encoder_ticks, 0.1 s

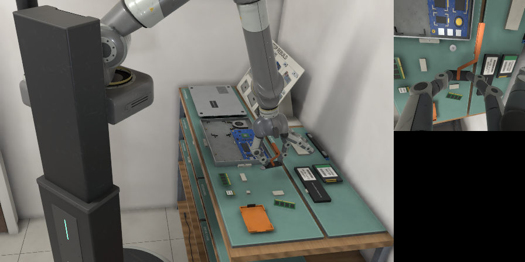R joints 54 46 3 116 -14 7 5, 393 -406 98, 15 -15 -98, 67 -71 21, 31, tips 0 -28 180, 30 126 155, 0 27 183, -30 126 155. Torso joints 924. Base. Camera -670 -773 837, 72 46 -51, 56 -83 5
2664,2574,2086,3365,1890,2127,2099,31,0,-28,180,30,126,155,0,27,183,-30,126,155,924,0,0,2048

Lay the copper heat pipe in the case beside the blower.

2572,2551,2058,3418,1944,2030,2166,16,0,-21,178,30,126,155,0,16,180,-30,126,156,924,0,0,2048
